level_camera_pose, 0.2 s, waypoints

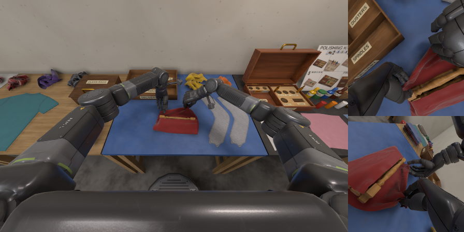R 93 572 479, 0 97 23, -100 0 1, 0, tips 17 44 125, 21 57 125, 3 50 127, -12 47 122, -27 48 110. L -57 574 448, -1 76 -65, -1 -65 -76, 25, tips 15 -27 124, 21 -67 125, 4 -66 125, -13 -67 122, -28 -68 109. Base. Head 0 54. Camera 624, 0 82 58, 100 0 0
R523643370500597523400500501000t500500500i500500500m500500500r500500500l500500500 L486644362499576435499435424025t500500500i500500500m500500500r500500500l500500500 B500500500 E500500

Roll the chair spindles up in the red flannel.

Rt500523490i499490496m501491495 L486643362499576435499435424024t500501500
